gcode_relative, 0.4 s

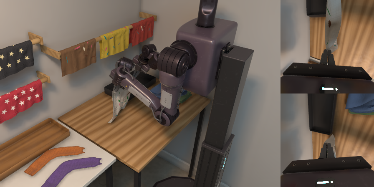R 484 -112 1037, 44 -1 -90, -89 -12 -43, 2. L 478 83 1036, 42 -11 -90, -91 5 -42, 2. Base. Camera -330 1049 1822, 47 -70 -54, -82 -57 3

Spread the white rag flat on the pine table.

T1 G91 G1 X-24.0 Y-4.6 Z26.6 A3.0 B-3.0 C-7.3 S0.0
T2 G91 G1 X-10.4 Y1.3 Z28.8 A-0.4 B-3.9 C0.0 S0.0
